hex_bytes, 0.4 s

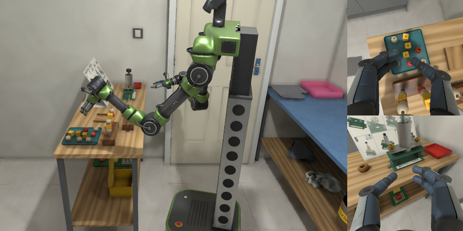R -118 783 2202, -88 34 32, 34 0 94, 32, tips 0 -26 146, 12 24 147, -12 24 147. L -463 721 1559, -50 86 13, 26 0 97, 24, tips 0 20 143, 12 -21 145, -12 -21 145. Base. Camera 904, 2 42 91, 100 -4 0

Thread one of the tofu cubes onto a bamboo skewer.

800800800800800800BEA8008008008008008008008008006EF851BA59086845F0BAD8008EB856800746836800746836800800800
